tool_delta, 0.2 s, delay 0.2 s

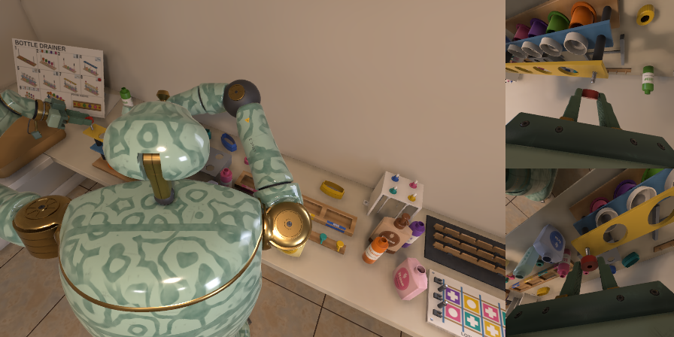R -217 686 661, 25 92 29, -75 -1 67, 29. L -547 682 812, 68 57 47, -57 1 82, 29. Base. Camera 902, 6 74 67, 100 -8 0

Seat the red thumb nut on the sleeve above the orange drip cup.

R500500500500500500496 L505500504500500500496 B500500500
